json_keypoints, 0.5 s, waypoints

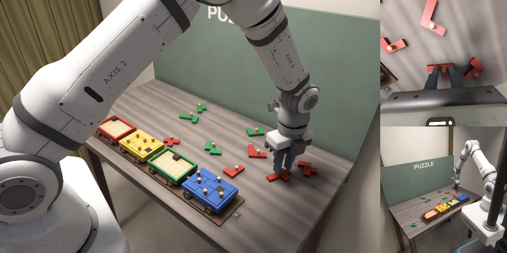R 623 -48 35, -1 1 -100, 99 -17 -1, 25. Base. Camera 115 -399 589, 43 69 -58, 84 -55 -3
{"arm": {"points": [624.2, -48.6, 154.7, 601.2, -44.2, 34.9, 645.6, -51.7, 34.6]}, "base": [0.0, 0.0, 0.000]}

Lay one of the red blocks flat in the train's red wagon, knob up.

{"arm": {"points": [624.2, -48.6, 144.7, 613.5, -46.4, 24.8, 633.3, -49.5, 24.7]}, "base": [-0.1, 0.0, 0.000]}
